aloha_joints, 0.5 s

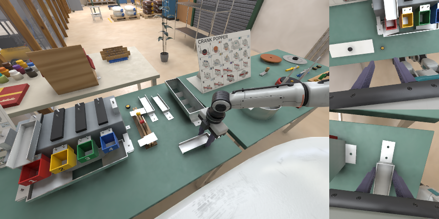R joints 72 77 -101 116 72 -66 137, 345 -365 795, 0 0 -100, -100 6 0, 51. L joints 127 78 -101 125 111 -106 49, 319 335 1091, 0 0 -100, 0 -100 0, 61. Torso joints 388. Base. Head -27 46. Camera 141 -37 1358, 61 -32 -72, -46 -89 0
[2.222, 1.364, -1.769, 2.182, 1.943, -1.849, 0.857, 0.48, 1.249, 1.343, -1.767, 2.028, 1.260, -1.148, 2.393, 0.40, 0.388, 0.000, 0.000, 0.000, -0.475, 0.808]

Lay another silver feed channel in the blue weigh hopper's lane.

[2.222, 1.366, -1.768, 2.183, 1.943, -1.849, 0.856, 0.48, 1.274, 1.365, -1.744, 2.056, 1.286, -1.190, 2.368, 0.36, 0.388, 0.000, 0.000, 0.000, -0.474, 0.808]
